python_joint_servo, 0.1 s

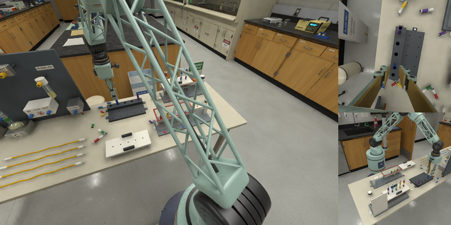R joints -10 42 89 0 49 -70, 869 146 124, 0 0 -100, -99 17 0, 34. Torso joints 11. Base. Camera 50 170 682, 61 -35 -71, -50 -87 0
arm.servo_j([-0.171, 0.727, 1.554, 0.002, 0.860, -1.228])
arm.gripper.move(0.034)
torso.move(0.011)
base.move(0.000, 0.000, 0.000)

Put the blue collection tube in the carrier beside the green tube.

arm.servo_j([-0.171, 0.731, 1.556, 0.002, 0.854, -1.228])
arm.gripper.move(0.029)
